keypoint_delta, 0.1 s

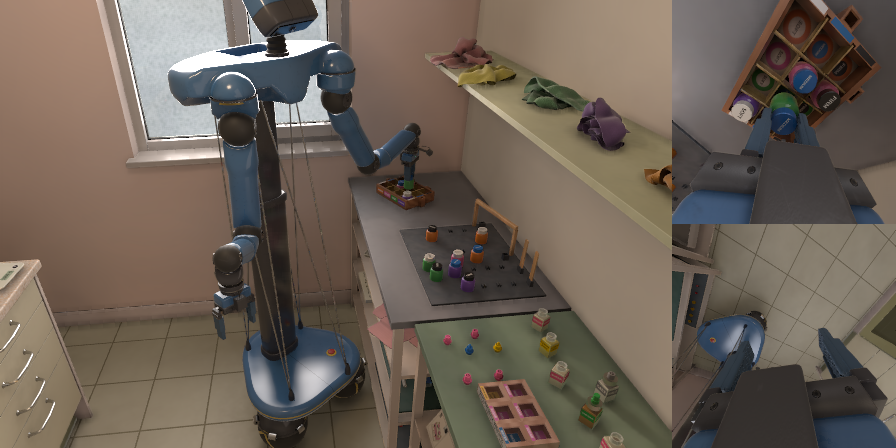R -306 955 1078, 0 100 -7, -70 -5 -71, 94. L 328 968 2119, 0 100 0, 52 0 86, 35. Base. Camera 1947, -1 50 87, 100 2 0

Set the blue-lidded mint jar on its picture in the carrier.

R500500500 L500514500495500491505501508 B500500500
